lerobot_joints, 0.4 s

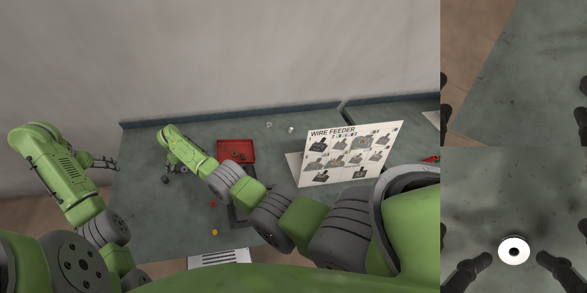R joints -37 30 22 31 150 99 -113, 508 128 29, 0 0 -100, 49 -87 0, 126, tips 18 -74 146, 18 72 147, -18 31 147, -18 -31 147. L joints 34 -20 81 51 120 148 -155, 419 423 205, 0 0 -100, 49 -87 0, 126, tips 18 74 147, 18 -74 147, -18 -74 147, -18 74 147. Torso joints 843. Base. Head -8 58. Camera 102 -7 825, 52 -8 -85, -14 -99 0
{"right_j1.pos": -37.3, "right_j2.pos": 30.1, "right_j3.pos": 21.6, "right_j4.pos": 30.6, "right_j5.pos": 149.7, "right_j6.pos": 99.1, "right_j7.pos": -112.7, "right_grip.pos": 100, "right_thumb_x.pos": 18.3, "right_thumb_y.pos": -74.3, "right_thumb_z.pos": 146.1, "right_index_x.pos": 18.4, "right_index_y.pos": 72.0, "right_index_z.pos": 146.7, "right_middle_x.pos": -18.4, "right_middle_y.pos": 31.3, "right_middle_z.pos": 146.7, "right_ring_x.pos": -18.4, "right_ring_y.pos": -30.9, "right_ring_z.pos": 146.5, "left_j1.pos": 33.7, "left_j2.pos": -19.6, "left_j3.pos": 81.5, "left_j4.pos": 51.0, "left_j5.pos": 119.9, "left_j6.pos": 148.0, "left_j7.pos": -154.6, "left_grip.pos": 100, "left_thumb_x.pos": 18.4, "left_thumb_y.pos": 74.0, "left_thumb_z.pos": 146.6, "left_index_x.pos": 18.4, "left_index_y.pos": -74.1, "left_index_z.pos": 146.5, "left_middle_x.pos": -18.4, "left_middle_y.pos": -74.1, "left_middle_z.pos": 146.5, "left_ring_x.pos": -18.4, "left_ring_y.pos": 74.1, "left_ring_z.pos": 146.5, "t1.pos": 842.8, "forward.pos": 0.0, "left.pos": 0.0, "turn_left.pos": 0.0, "pan.pos": -8.1, "tilt.pos": 58.0}

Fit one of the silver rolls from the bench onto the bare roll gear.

{"right_j1.pos": -37.2, "right_j2.pos": 30.4, "right_j3.pos": 20.5, "right_j4.pos": 30.4, "right_j5.pos": 150.3, "right_j6.pos": 97.7, "right_j7.pos": -112.1, "right_grip.pos": 100, "right_thumb_x.pos": 18.3, "right_thumb_y.pos": -74.8, "right_thumb_z.pos": 145.9, "right_index_x.pos": 18.4, "right_index_y.pos": 72.4, "right_index_z.pos": 146.6, "right_middle_x.pos": -18.4, "right_middle_y.pos": 30.8, "right_middle_z.pos": 146.6, "right_ring_x.pos": -18.4, "right_ring_y.pos": -31.4, "right_ring_z.pos": 146.4, "left_j1.pos": 33.7, "left_j2.pos": -19.7, "left_j3.pos": 81.5, "left_j4.pos": 51.0, "left_j5.pos": 119.9, "left_j6.pos": 148.0, "left_j7.pos": -154.6, "left_grip.pos": 100, "left_thumb_x.pos": 18.4, "left_thumb_y.pos": 74.0, "left_thumb_z.pos": 146.6, "left_index_x.pos": 18.4, "left_index_y.pos": -74.1, "left_index_z.pos": 146.5, "left_middle_x.pos": -18.4, "left_middle_y.pos": -74.1, "left_middle_z.pos": 146.5, "left_ring_x.pos": -18.4, "left_ring_y.pos": 74.1, "left_ring_z.pos": 146.5, "t1.pos": 842.8, "forward.pos": 0.1, "left.pos": 0.1, "turn_left.pos": 0.0, "pan.pos": -8.2, "tilt.pos": 57.8}
